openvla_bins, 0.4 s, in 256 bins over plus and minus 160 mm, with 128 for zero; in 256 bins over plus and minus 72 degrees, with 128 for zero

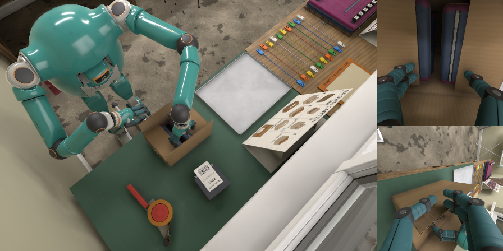R -193 -47 1007, 58 -15 80, 53 -68 -51, 12, tips 0 -15 145, 12 14 147, -12 14 147. L -23 47 1053, 3 38 92, 73 -64 24, 95, tips 0 57 145, 12 -57 147, -12 -54 147. Base. Camera 1096, -2 -38 -93

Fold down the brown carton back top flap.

149 151 124 128 128 128 25 128 128 128 128 128 128 128 128 128 128 128 128 128 128 128 179 128 129 127 128 127 127 128 126 128 128 128 128
